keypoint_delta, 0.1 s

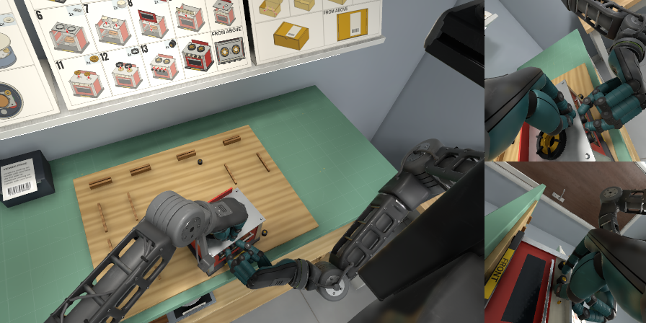R 43 691 283, -71 -3 70, -68 -20 -70, 10, tips 15 29 124, 15 64 125, 6 43 74, -10 40 66. L 28 658 303, 3 100 4, -77 5 -64, 0, tips 15 -41 123, 24 -48 125, 6 -49 124, -10 -42 58. Base. Camera 798, 7 79 61, 100 -9 0

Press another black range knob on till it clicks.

R501501501503501502497499496t500500500i499504501m500500500r500500500 L501514500501499499501499499t500495499i500500499m500502499r500500500 B500500500
